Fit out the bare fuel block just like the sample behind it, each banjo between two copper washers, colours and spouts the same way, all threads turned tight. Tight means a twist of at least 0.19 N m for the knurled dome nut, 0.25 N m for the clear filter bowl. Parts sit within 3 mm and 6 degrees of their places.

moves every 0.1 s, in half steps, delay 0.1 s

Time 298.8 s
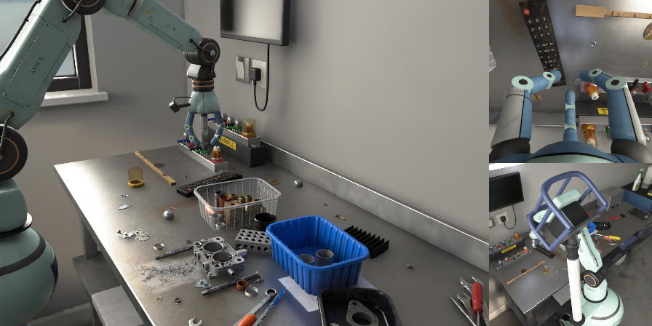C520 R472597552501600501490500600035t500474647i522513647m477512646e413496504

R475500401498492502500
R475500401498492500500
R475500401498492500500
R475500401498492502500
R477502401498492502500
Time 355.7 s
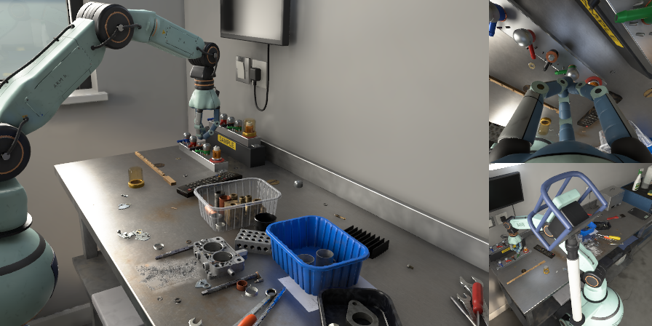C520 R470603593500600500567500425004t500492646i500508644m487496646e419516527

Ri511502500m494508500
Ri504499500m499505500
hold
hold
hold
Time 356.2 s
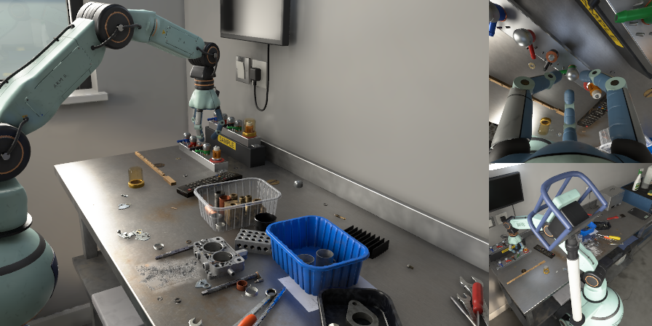C520 R470603593500600500567500425032t500476647i521513647m479510646e419516527

R502502498500494500500i499499500m501501501
R504506496500480500500t500501500
R504510496500470500500
R504510496500468500500
R502510496500468500500
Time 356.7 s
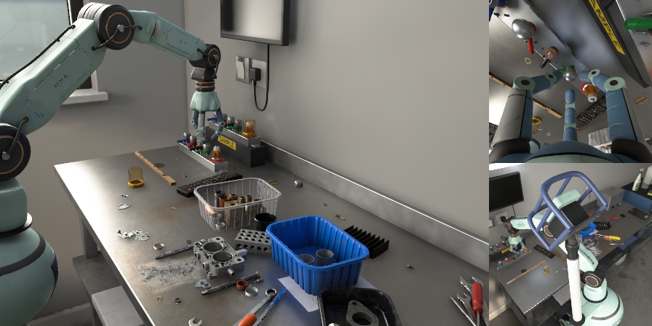C520 R471604593500600500578500437031t500477647i520512647m479511647e419516527

R500510498500470500500
R500510500500472500500
R500512500500472500500
R500512500500474500500
R500510500500474500500
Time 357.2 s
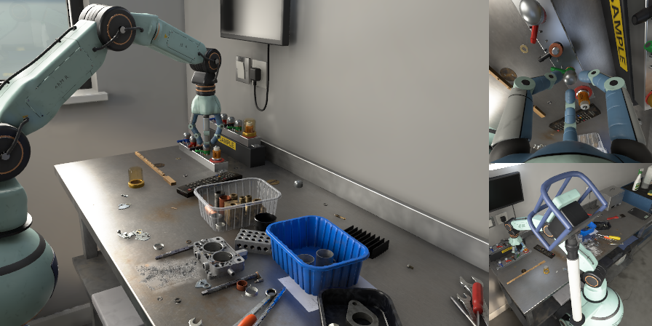C520 R471607592499600500592501461030t500477647i520512647m479511647e420517527

R500510500500472500500
R500512500500472498500
R502512500500472498500
R500508500500480500500
hold
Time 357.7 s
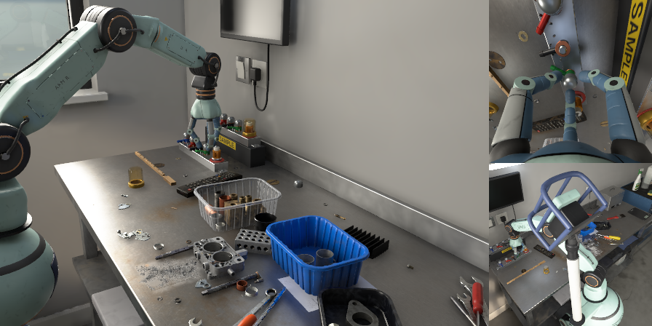C520 R471610592500600500599500486030t500477647i520512647m479511647e420517528

hold
Rt500502500i499499500m502499500
Rt500506500i495497500m505497500
Rm505497500
Rt500506500i495497500m506497500
Rt500501499i495497499m506497499
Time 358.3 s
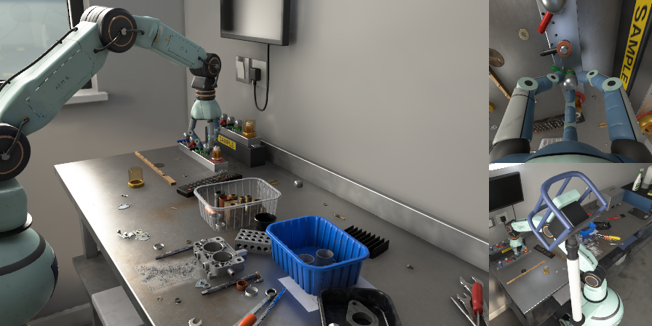C520 R471610592500600500599500488023t500481647i517510647m483509647e421518528

Rt500503499i498498499m503499499
Rt500507497i492495496m507496496
Rt500512495i488493493m512493493
Rt500513494i485492492m514492492
hold
hold
Rt500515493i483490490m516490490
Rt500523487i473484481m526484481
Rt500527483i468481474m531481475
Rt500527483
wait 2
R502498500500506500500
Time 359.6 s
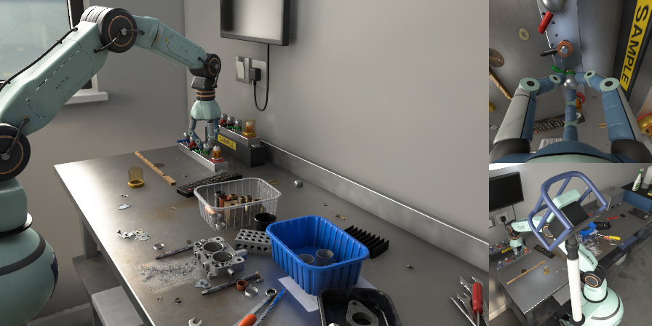C520 R471611592500600500599500488016t500484646i515508646m487508646e421518528

R502498500500512500500
R502498500500514500500
R502498500500514500500i467484475m529480476
R502498500500516500500
R502498500500516500500
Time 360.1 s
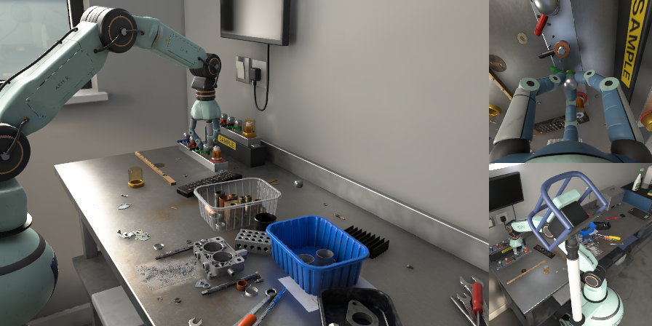C520 R471611592499600500598500479017t500484646i516507646m487509646e421518528

R502498500500514500500i466485475m528478475
R502498500500514500500
R502498500500514500500
R502498500500514500500
R502498500500516500500
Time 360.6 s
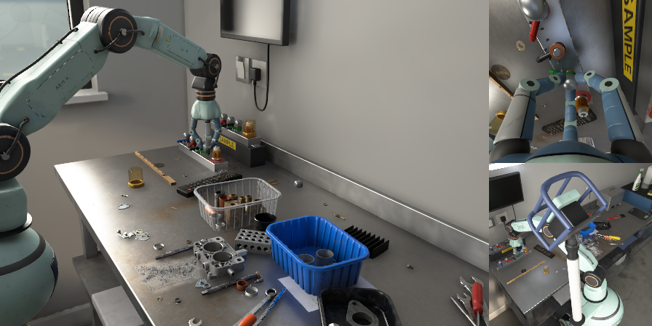C520 R471611592499600500594501466016t500484646i515507646m487508646e421518528

R502498500500516500500
R502498500500514500500
R502498500500514500500
R502498500500514498500i466487475m528477475
R502496500500516498500
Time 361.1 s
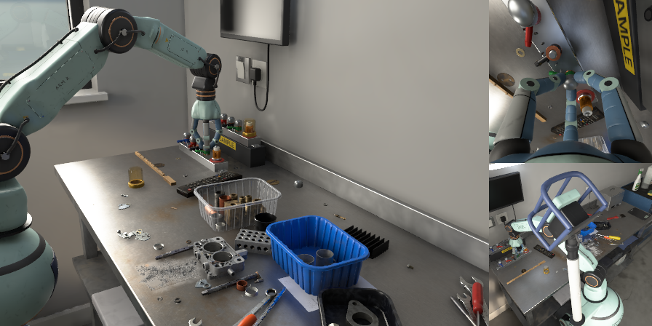C520 R471611592499600500589501454016t500484646i515506646m488509646e421518528

R502496500500516500500i465488475m527476476
R502498500500516500500
R502498500500514500500t501526484i465489475m526474475
R502496500500514500500
R502496500502512500500t501526484i464491475m525473475
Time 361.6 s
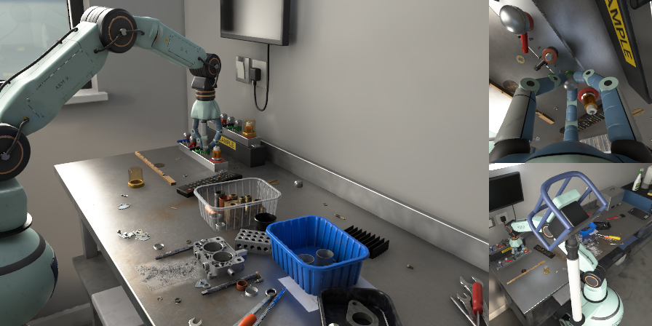C520 R471611592500600500582500443016t500484646i516505646m488510646e421518528

R502498500502508500500
R500500500498498500500
Rt501526484i464492475m524471475
hold
hold
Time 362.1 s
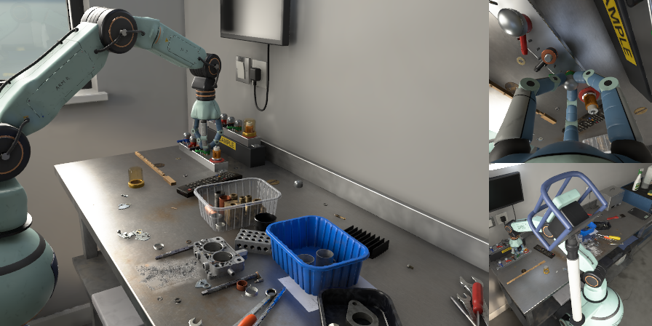C520 R471611592499600499581500441016t500484646i515505646m488510646e421518528

Rt501526484i463493475m524471475
Rt501515492i477495488m515482488
R500500500500498500500t500501499i498499499m502498499
Rt500498500i502501500m499501500
R500500500500498500500t500496500i503502500m497502500
R500500500500496500500i502503500m497501500
R500500500500496500500
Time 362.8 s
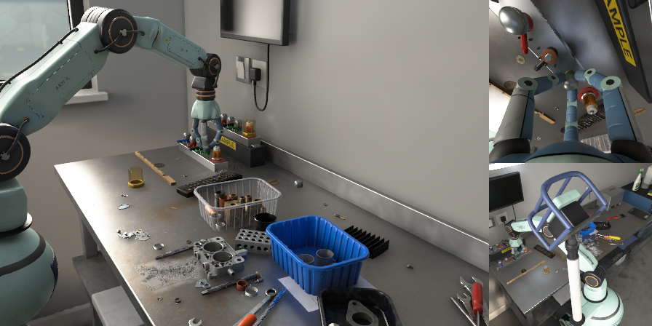C520 R471611592499600499582500443022t500480646i518506646m486512646e421518528

R500500500500496500500t500499500m497501500
R500498500t500499500i501502500m497500500
R500496500t500499500i500503500
R500492500t500499500m498499500
R500488500
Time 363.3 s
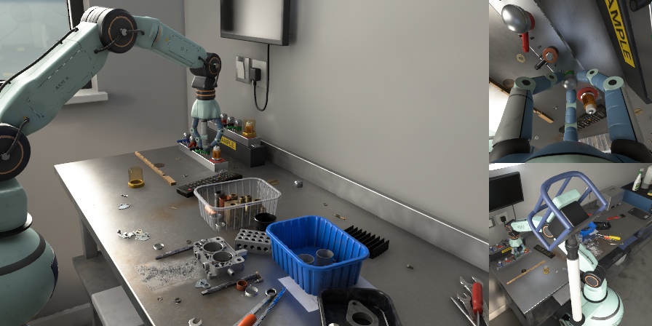C520 R471610592499600499584500445027t500478646i519510646m482512646e421518528

R500482500
R500478500
R500478500
R500482500
R500490500
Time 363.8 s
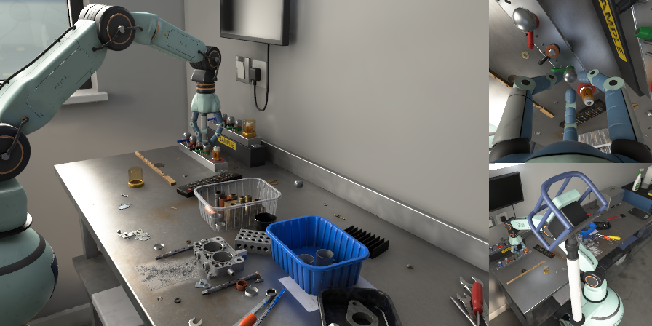C520 R471605592499600499584500445028t500478646i519511646m481512646e420516527

hold
hold
R482492480502474500500t500494500i505503500m495502500
R462484456502448498500t500489500i510506500m490505500
R448486439500430498500
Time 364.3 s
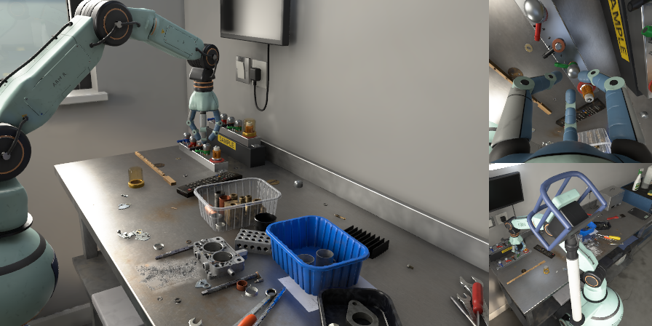C520 R468603589500600500590501457032t500475646i521512646m479512646e419514525

R440494432500416500500
R439498430500412500500
R437498428498410500500
R437500428498410500500
R437500428498410500500
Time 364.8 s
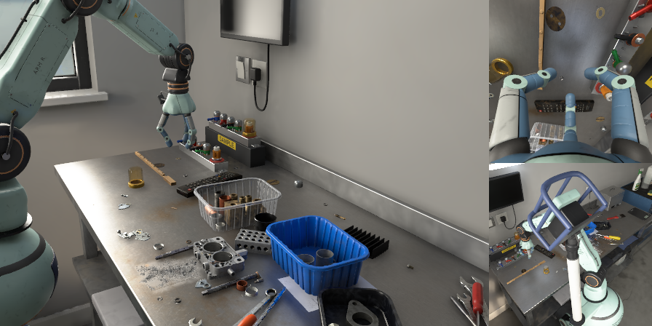C520 R451602570500600501594499535050t500467646i529516646m471516646e407497511

R439500430498412500500
R440502430498412502500
R439504428496412502500
R440508432498414500500
R447514441498422500500
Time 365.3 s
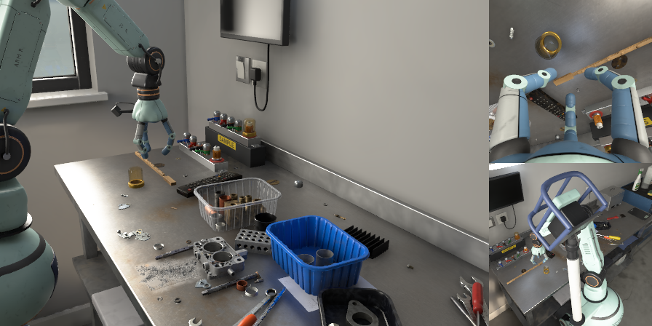C520 R434602550500600500536500593050t500467646i529516646m471517646e396486495

R458520452498436500500
R478514474498462500500
hold
hold
hold
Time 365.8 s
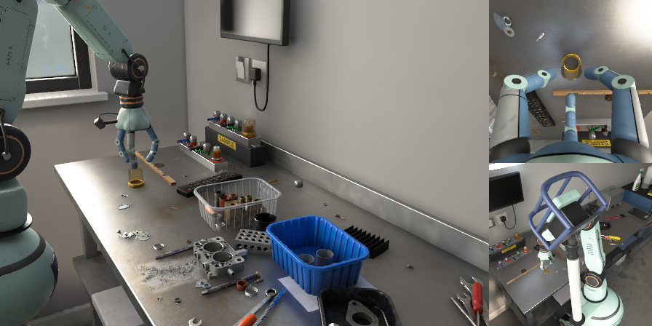C520 R427605542500600500497500600050t500467646i529516646m471517646e391484489

R492514497
R486528495
R490530497
R498526500
R500516500
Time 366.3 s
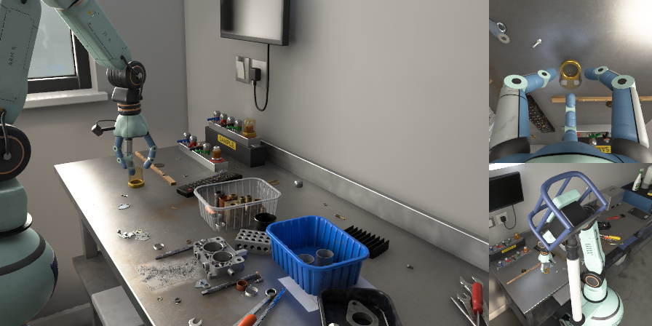C520 R425610541500600500497500600050t500467646i529516646m471517646e392484491

hold
R500500500
Rt500504500i496498500m504498500
hold
Rt500504500
Rt500504500i496498500m504498500
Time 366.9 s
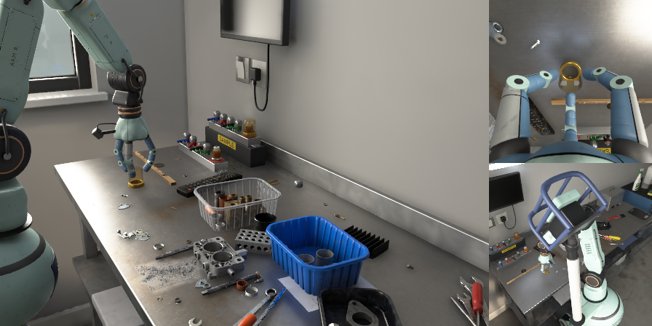C520 R425612541500600500497500600044t500470646i526515646m474515646e393485492

Rt500504500i496498500m504498500
Rt500504500m504498500
Rt500504500i496498500m504498500
Rt500501500i499500500m501499500
Rt500503499i495497498m505497498
Rt500506497i491495496m509494496
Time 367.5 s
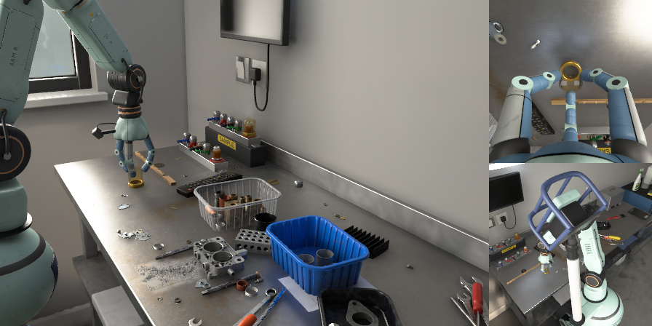C520 R425612541500600500497500600036t500474647i523513647m477514647e393485492

Rt500509497i489493495m511493495
Rt500508497i490494496
hold
hold
R504464502m511495496
R513430507
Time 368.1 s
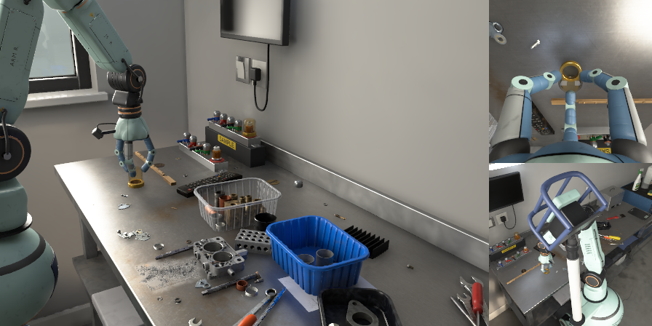C520 R425612541500600500497500600034t500475646i521512646m478512646e393485492

R532416521
R555426537
R575446552
R587466559
R589484561
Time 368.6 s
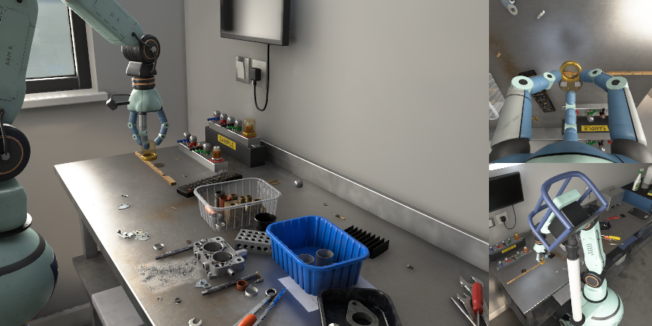C520 R437593549500600500497500600034t500475646i521512646m478513646e392484490

R590494563500500500500
R590500563
R592502563
R593502561
R589502561
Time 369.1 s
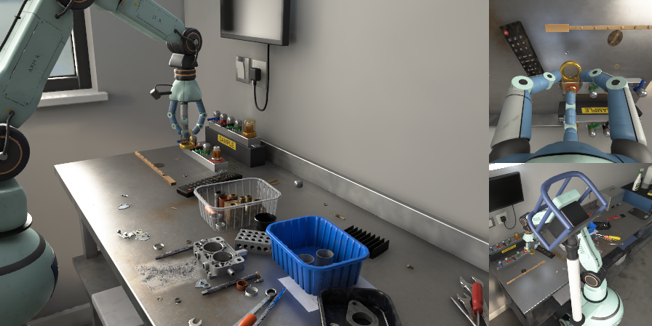C520 R462591566499600499497501600034t500475646i521512646m478513646e408495507

R577506552
R558510540
R532506523
Rt500506498i493495497m508495497
R500500500t500505498i494496498m507496497
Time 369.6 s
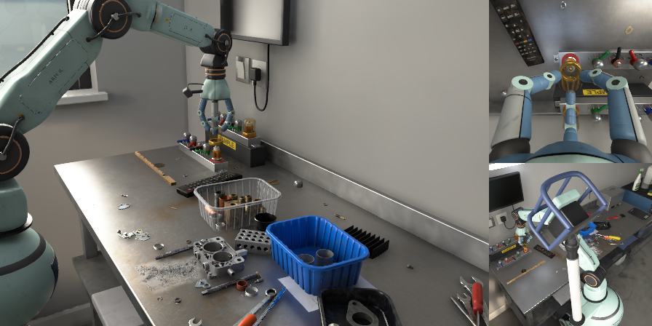C520 R480592579499600499497501600034t500475646i521512646m478513646e421510518

hold
R500504500
R498518498
R496534498
R496542498
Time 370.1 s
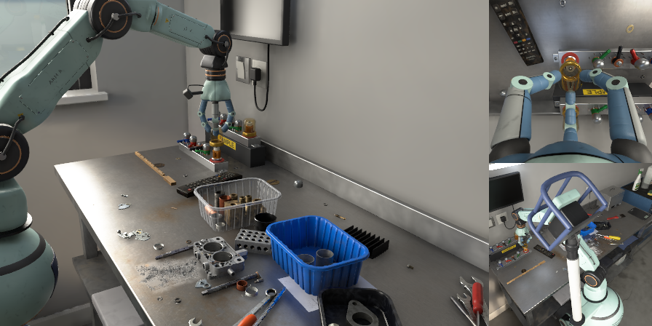C520 R479594578500600500497500600034t500475646i522512646m478513646e421510518

R500542500
R500526500
hold
hold
hold
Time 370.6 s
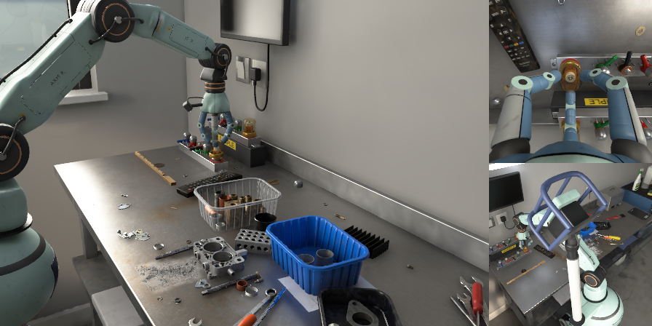C520 R479602578500600500497500600034t500475646i522512646m478513646e422511519

R500504500
R500506500
R500508500
R500508500
R500508500
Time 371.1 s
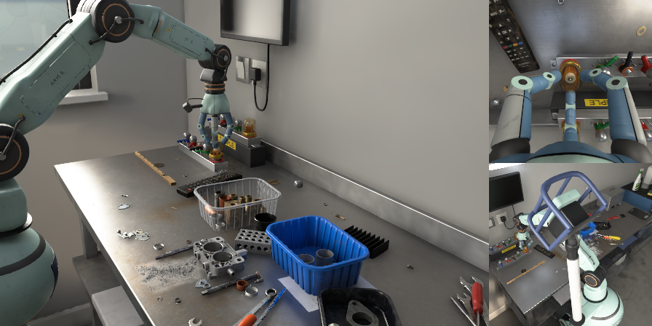C520 R479603578500600500497500600034t500475646i522512646m478513646e422511519

R500506500
hold
Rt500506498i493495497m509495497
Rt500507497i492495496m510494496
Rt500508497i491494496m511494496
R498502500500508500500t500509497i490494496m512493495
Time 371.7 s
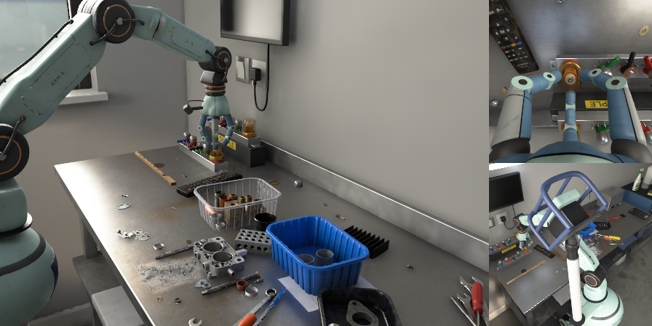C520 R479604578500600500497500600034t500475646i521512646m478513646e422512520

R498502500500546500500t500510496i489493495m513493494
R500502500500588500500m514492494
R500502500502606502500
R498502500502612502500
R498502500500610500500
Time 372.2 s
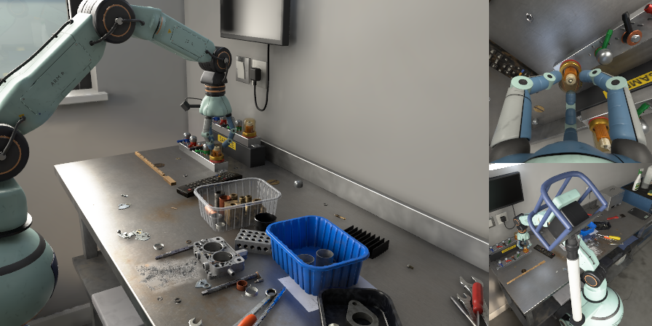C520 R479604578500600500558500581033t500476646i521512646m478513646e422512519

R500502500500612500500
R500502500502610502500
R500502500502612502500
R500502500500610500500
R498502500500608500500t500509497i487494495m511491495
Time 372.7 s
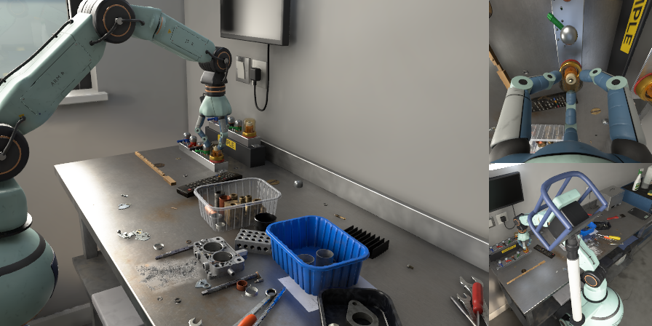C520 R479605578500600500599500489033t500476646i522512646m479513646e422512519

R498500500502610500500
R500502498502610502500
R500502498500610502500
R500502500500610500500
R498502500500610500500
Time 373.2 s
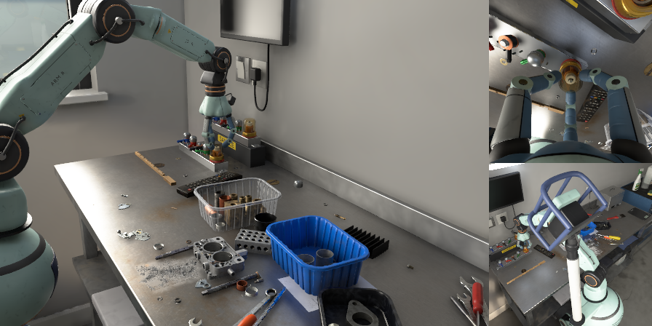C520 R479605578500600500541500409033t500475646i522512646m479513646e422512519

R498502500502612500500
R500502500502612500500i486495494
R500502498500602502500
R500502500500562502500
R498502500500524500500
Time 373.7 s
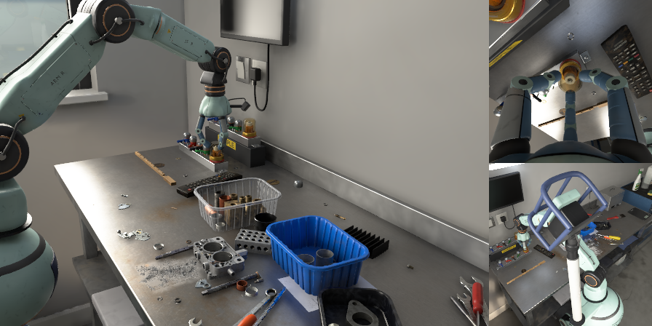C520 R479605578500600500447500415033t500475646i521511646m479512646e422512519

hold
hold
R500500500500500500500
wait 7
Rt500510496i488495496
R500500500500498500500t500505498i494498498m505497498
R500502500500488500500t500499500i501500500m499500500
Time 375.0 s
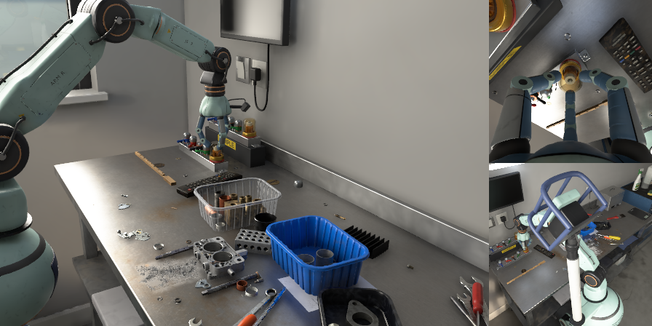C520 R479605578500600500443501418033t500475646i521512646m479512646e422511519

R500502500498448500500t500497500i502501500m498501500
R498502500498406500500t500497500i503501500m498502500
R500500500500388500500
R500498500500384498500
R500500500500380498500t500499500
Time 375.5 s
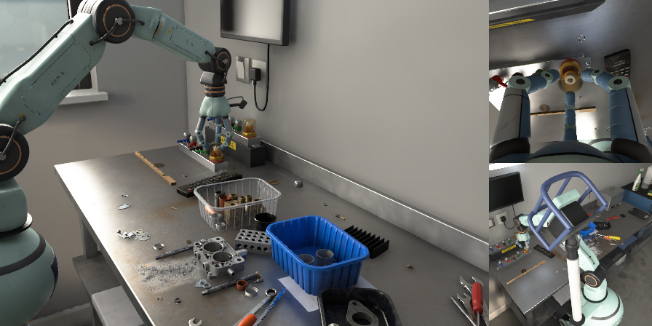C520 R479605578500600500500500400039t500472646i524514646m476513646e422512519

R500500500500382500500i501501500m499501500
R500500500498382500500
R500500500498380500500t500499500
R500500500500384500500
R502500500500382500500
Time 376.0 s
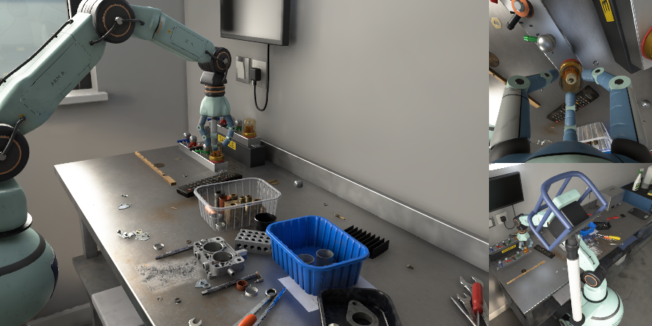C520 R479605578500600500590500457042t500471646i525514646m475514646e422512520

R502500500500382498500
R500502500500380498500m499500500
R498500500498382500500
R500500500498384500500
R502500500500384500500
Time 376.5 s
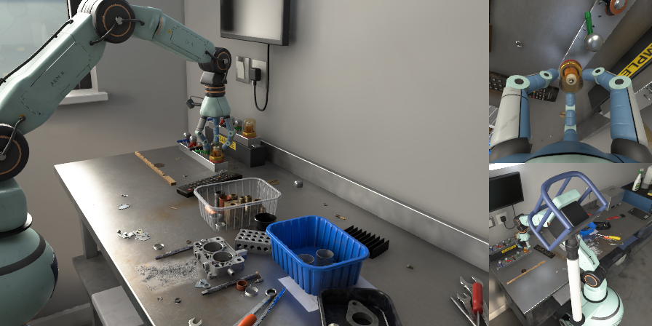C520 R479605578500600500577500563043t500470646i525514646m474514646e422512520

R500500500500382500500
R500500500500382498500
R500500500498380498500
R500500500498380498500
R500500500498384500500
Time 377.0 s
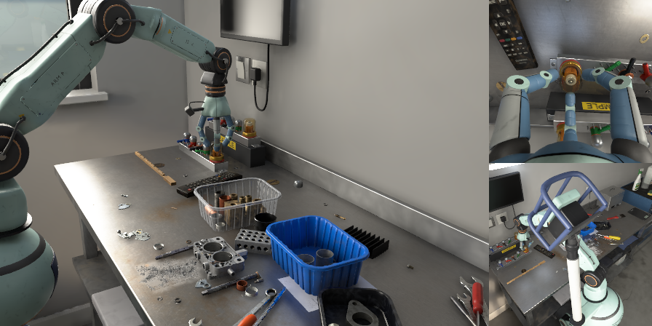C520 R479605578500600500476500597043t500470646i525514646m474514646e422512520

R500500500498384500500
R500500500500382500500
R498500500500380500500
R500500500500380498500
R500500500500380498500
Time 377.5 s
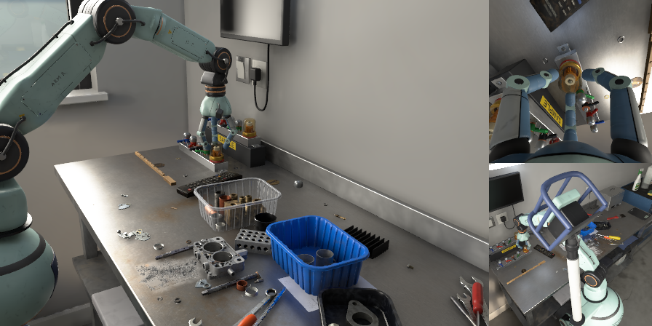C520 R479605578500600500402500522043t500470646i525514646m474514646e422512520

R500500500500390498500t500504500i497498500m504498500
R500500500500436500500
R500500500500486500500t500504500
R500502500500546500500t500504500i497498500m504498500
R500500500500594500500t500499500
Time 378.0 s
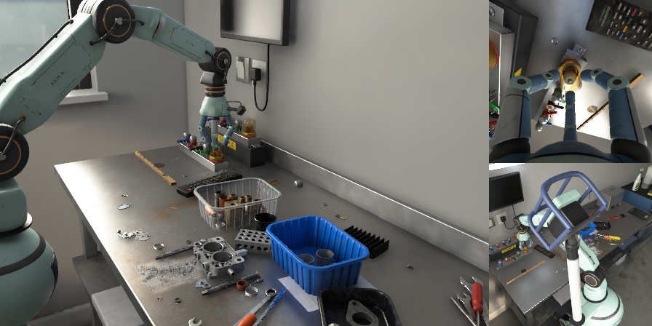C520 R479605578500600500412500452037t500473646i523513646m477513646e422512519

R500500500500614502500t500502499i498500499m502498499
R500502500500618502500t500506497i493497497m507495497
R500502500500618500500t500512496i488495495m511492494
R500500500500618500500i487494495m512491494
R500500500502616500500
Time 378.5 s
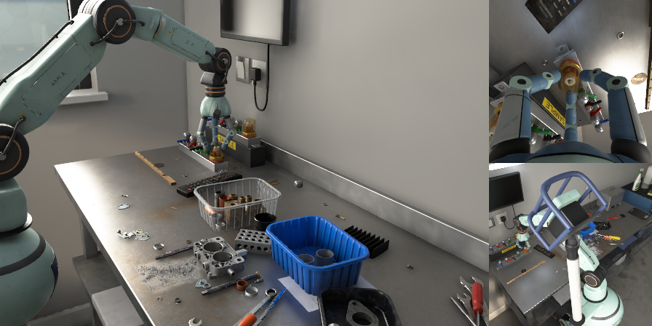C520 R479605578500600499413500549034t500474646i522512646m479513646e422512520

R500500500502616500500
R500500500500620502500
R500500500500618502500
R500500498502618500500
R500500498502620500500
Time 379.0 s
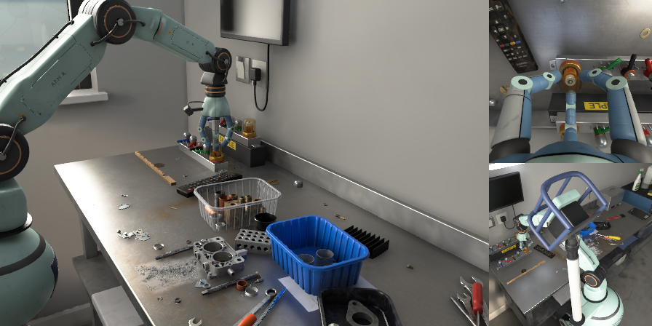C520 R479605578500600499506501600034t500475646i521512646m479513646e422512520

R500500500502616502500
R500500500502616502500m512490494
R500500498500618500500
R500500498500620500500
R500500500502618500500
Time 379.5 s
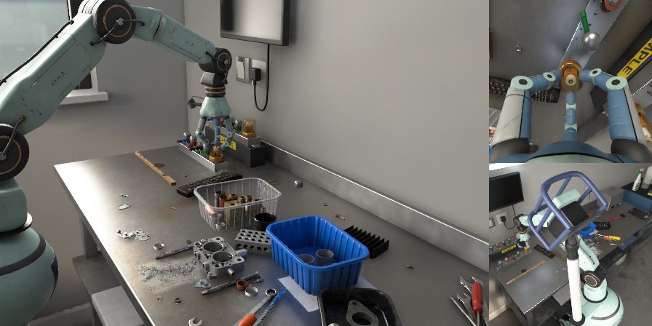C520 R479605578500600500592500538034t500475646i522512646m479513646e422512520

R500500498502620500500
R500500498502620502500
R498500500500620502500
R498500500500618500500i487494494m511489494
R498500500500616500500
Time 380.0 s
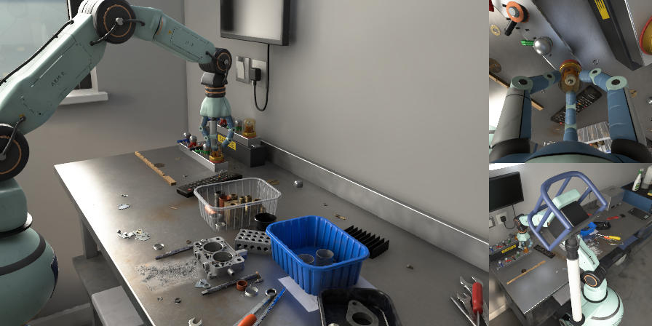C520 R479605578500600500574500432034t500475646i522512646m479513646e422512520

R498500500502618500500
R498500500502620500500
R498500500500618502500
R498500500500610502500
R498500500500570500500
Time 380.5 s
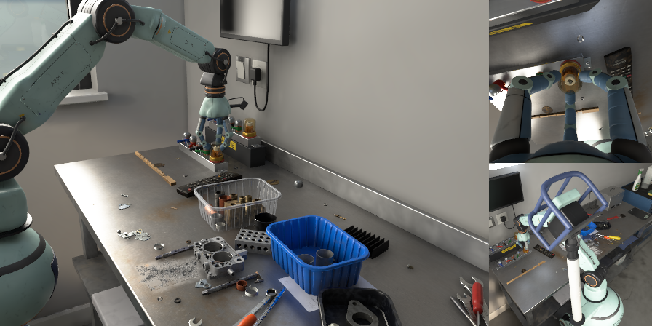C520 R479605578500600500472500404033t500475646i521512646m478512646e422512520

R498498500500524500500
hold
hold
R500500502500498500500t500505498i494497498m506496498
R500500502500490500500t500499500i500499500m501500500
